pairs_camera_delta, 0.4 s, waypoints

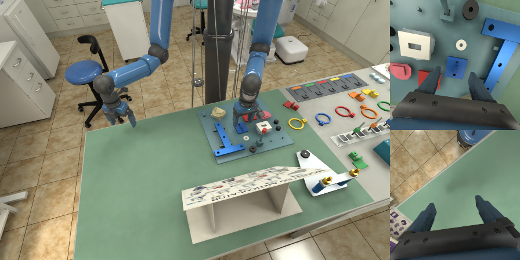R -339 -35 905, 4 62 79, 99 9 -13, 94. L 227 -40 913, 5 62 79, -95 26 -15, 67. Base. Camera 761, -4 -62 -79

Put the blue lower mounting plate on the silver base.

R: position x=+0 y=+0 z=+0 | L: position x=+0 y=+24 z=+29 rotation rx=+0.1 ry=+0.0 rz=+0.5 | base forward=+0 left=+0 turn_left=+0.0
